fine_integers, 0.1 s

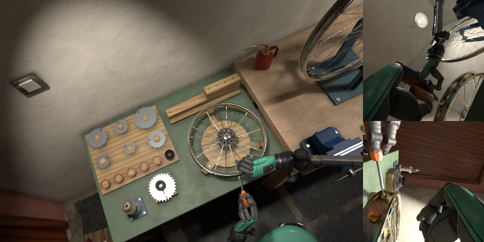R 554 -24 147, 83 37 -42, -25 92 31, 0, tips 21 44 80, 17 48 125, 6 44 75, -10 40 66, -23 39 60. L 441 24 55, 89 -37 26, 42 48 -77, 10, tips 15 -32 124, 24 -58 125, 6 -57 125, -10 -43 56, -22 -42 50. Base. Camera 387 207 1181, 39 -13 -91, -54 -83 -11
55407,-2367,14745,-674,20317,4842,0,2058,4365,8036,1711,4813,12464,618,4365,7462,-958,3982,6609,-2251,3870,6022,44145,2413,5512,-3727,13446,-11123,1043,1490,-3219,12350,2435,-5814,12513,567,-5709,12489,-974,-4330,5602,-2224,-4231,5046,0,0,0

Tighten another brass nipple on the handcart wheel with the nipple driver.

55394,-2369,14753,-675,20315,4842,0,2060,4375,7986,1730,4810,12430,619,4365,7454,-968,4005,6666,-2250,3871,6014,44258,2497,5494,-3764,13420,-11155,0,1789,-5219,11750,2121,-4442,11942,558,-5015,12171,-981,-4337,5596,-2194,-4237,5039,-12,-4,0
